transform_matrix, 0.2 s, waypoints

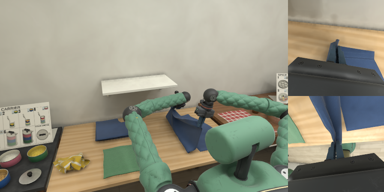R 568 -111 206, -2 25 -97, 7 -96 -25, 4. L 980 -73 124, 63 22 -75, 8 -97 -22, 5. Base. Camera -326 397 850, 90 -15 -41, -17 -98 -2
right matrix: 0.997 0.075 -0.022 0.568 0.078 -0.964 0.253 -0.111 -0.003 -0.254 -0.967 0.206; gripper: 0.004
left matrix: 0.775 0.079 0.627 0.980 -0.081 -0.972 0.223 -0.073 0.627 -0.223 -0.746 0.124; gripper: 0.005
base: 0.000 0.000 0.000

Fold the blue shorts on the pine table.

right matrix: 0.997 0.075 -0.023 0.572 0.078 -0.957 0.279 -0.161 -0.001 -0.280 -0.960 0.202; gripper: 0.000
left matrix: 0.775 0.079 0.627 0.982 -0.099 -0.965 0.243 -0.101 0.624 -0.250 -0.740 0.123; gripper: 0.000
